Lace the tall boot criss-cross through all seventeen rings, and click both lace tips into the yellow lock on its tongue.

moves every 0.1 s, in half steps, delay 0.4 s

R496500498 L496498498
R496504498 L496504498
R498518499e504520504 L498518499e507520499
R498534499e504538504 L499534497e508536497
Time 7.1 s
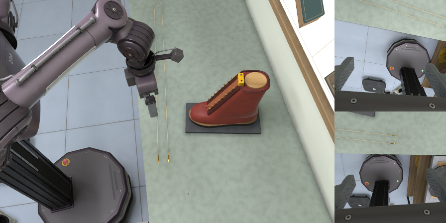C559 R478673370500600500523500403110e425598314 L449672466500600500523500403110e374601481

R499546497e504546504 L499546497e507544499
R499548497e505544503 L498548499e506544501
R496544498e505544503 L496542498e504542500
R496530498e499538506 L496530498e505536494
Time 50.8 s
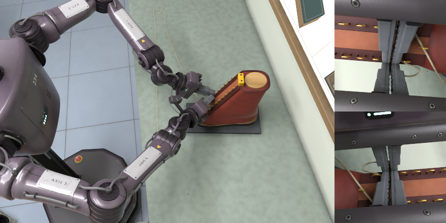C559 R528742412559531574549413497003e450687302 L530742417587549493451587503003e430677484

L498498499501500498506
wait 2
L492494498
L482490500
R498498495 L475484501
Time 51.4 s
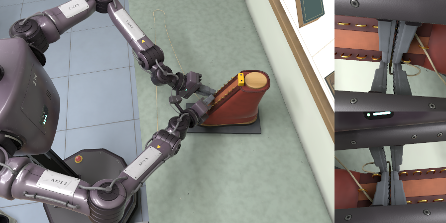C559 R528742412559531574549413497002e450687302 L530742417587549493451587503013e430677484

R497498487 L472484502
R496498482496506500500 L478486500500500500509
R494496481488520501500
R493494483484530501500 L496496498498502499500
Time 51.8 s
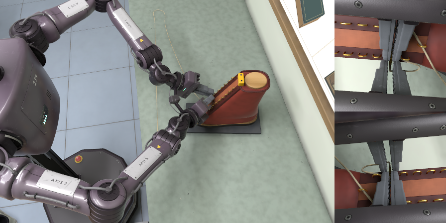C559 R528742412559531574549413497002e450687302 L528741417587549493451587503007e430676485

R491494487484532501500
R490494488486528502500 L497498501497504501500
R490492488488522501500 L496498498497506501500
R491492487491514500500 L496498498496508500500
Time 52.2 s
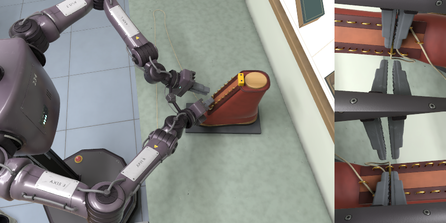C559 R527742409564534569549413498002e450685300 L524739417587549493451587503007e427676488

R491494487 L496498498496510500500
R493492483e499492493 L496496498496510500500
R492492480e497492487 L496496496493510501500
R493492483497498492500e498492490 L496496494493512501500
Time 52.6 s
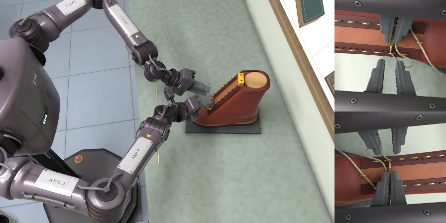C559 R526740406576541550549413497002e451684301 L524739417587549489451587503016e426675489

R494494490493496479500 L496496491493514501500
R496494494488494470500 L497494487491516500500
R496494496488494467500 L498492481491516500500e500498500
R493494496488494467500 L497492474493514501500e507496495
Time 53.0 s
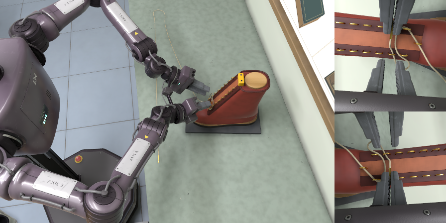C559 R524739403578542547548412498002e450682299 L524739417585548479451587502016e423675491

R495492493488494467500 L497490470494512499500e512496490
R495492493488494470500e504508518 L496490467494510499500e512500490
R496494494489494472500e501524512 L497494465496506500500
R496498496493496479500 L499498475
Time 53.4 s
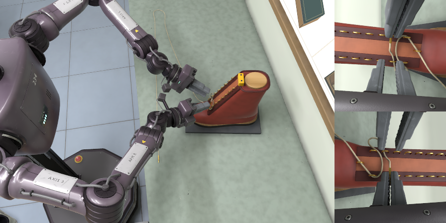C559 R523738402583530547530405506002e451680300 L524738414582547468451587503016e421675493

L499496488500502500500
R496498498499500497500
hold
hold
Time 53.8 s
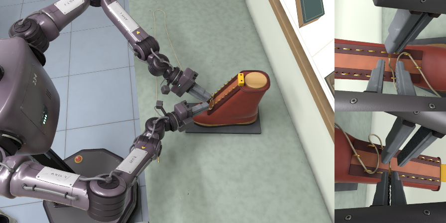C559 R523737401586515549507402517002e451681303 L523736408579546460451587502016e423675491

L506502492501500498496
L513504488501502498500
L510504489
L506502492
